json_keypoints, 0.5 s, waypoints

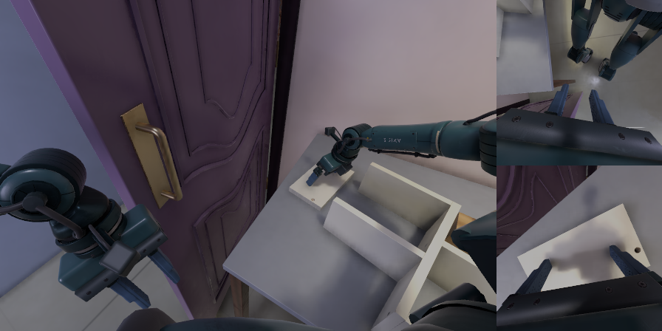R 531 -474 33, 32 6 -95, 18 -98 0, 109. L 284 44 214, -25 -27 -93, -31 93 -19, 40. Base. Head -22 42. Camera 105 -30 580, 69 -28 -67, -37 -93 0
{"right": {"points": [493.2, -481.0, 146.1, 519.6, -410.5, 32.4, 543.0, -537.7, 32.6]}, "left": {"points": [314.0, 76.6, 325.4, 274.6, 72.2, 208.3, 292.9, 16.4, 219.5]}, "base": [0.0, 0.0, 0.000], "head": [-0.382, 0.733]}

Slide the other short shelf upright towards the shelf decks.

{"right": {"points": [455.0, -409.5, 137.4, 472.3, -338.4, 22.3, 504.5, -464.1, 22.6]}, "left": {"points": [315.0, 75.9, 325.0, 275.5, 71.6, 207.9, 293.8, 15.8, 219.1]}, "base": [-0.3, 0.0, 0.000]}
